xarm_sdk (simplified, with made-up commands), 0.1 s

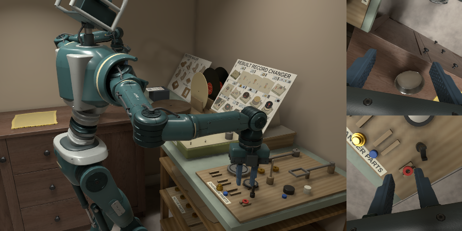R 251 -619 84, 0 1 -100, 79 -62 0, 31. L 308 329 253, 0 0 -100, -100 1 0, 80. Base. Camera -397 -1093 583, 57 75 -35, 80 -60 1
right.set_servo_cartesian([250.6, -619.2, 84.3, -179.8, -0.4, 51.8])
right.set_gripper_position(236)
left.set_servo_cartesian([308.2, 329.4, 252.7, -179.9, 0.1, -90.3])
left.set_gripper_position(618)
base.move(0.0, 0.0, 0.0)

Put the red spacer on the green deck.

right.set_servo_cartesian([244.8, -631.5, 59.3, -180.0, -0.1, 51.6])
left.set_servo_cartesian([308.3, 329.6, 252.1, -179.9, 0.1, -90.3])
